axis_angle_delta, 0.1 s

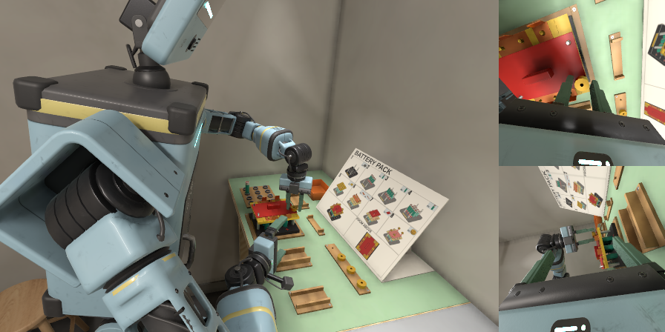R 328 62 129, 61 79 0, 1 -1 -100, 110. L 415 268 97, 0 0 -100, 93 -38 0, 32. Base. Camera 183 -563 633, 7 91 -40, 100 -8 0

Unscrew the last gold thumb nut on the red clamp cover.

right position: 0.0 0.0 0.0
left position: 0.0 0.0 0.0; rotation: 0.00 0.00 -1.00 27.1; gripper: 3.9
base: 0.0 0.0 0.0
